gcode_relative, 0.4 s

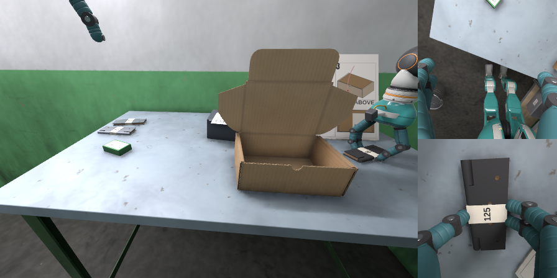R 471 -578 16, 1 1 -100, 100 6 1, 43, tips 0 -31 145, 12 30 146, -12 30 146. L 540 150 299, 0 0 -100, 0 -100 0, 126, tips 0 75 145, 12 -74 147, -12 -74 147. Base. Camera 197 -23 267, 86 -22 -47, -25 -97 0

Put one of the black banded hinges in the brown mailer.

T1 G91 G1 X0.2 Y0.4 Z13.6 A0.0 B0.0 C0.0 S28.6
